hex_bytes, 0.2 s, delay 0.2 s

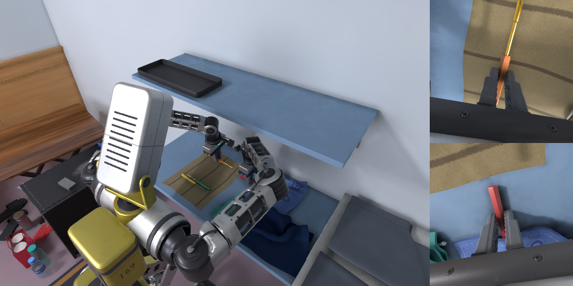R 132 860 798, 0 100 1, 64 -1 77, 12. L -10 825 911, 11 99 12, -64 16 -75, 12. Base. Camera 873, -2 63 78, 100 3 0

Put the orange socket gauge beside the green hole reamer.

800800800800800800FFF7B69717DE78B7FF7FFFF2800800800
